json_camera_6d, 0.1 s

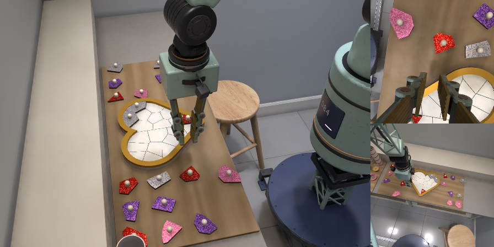R 6 28 972, -1 71 70, -96 18 -20, 24. Base. Camera 783, -1 -72 -70
{"arm": {"position": [0.006, 0.028, 0.972], "rotation": [0.272, 0.679, -0.682, -0.962, 0.185, -0.200], "gripper": 0.024}, "base": [0.000, 0.000, 0.000]}

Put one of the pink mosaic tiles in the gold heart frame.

{"arm": {"position": [0.059, 0.054, 0.944], "rotation": [0.270, 0.668, -0.693, -0.963, 0.195, -0.187], "gripper": 0.024}, "base": [0.000, 0.000, 0.000]}
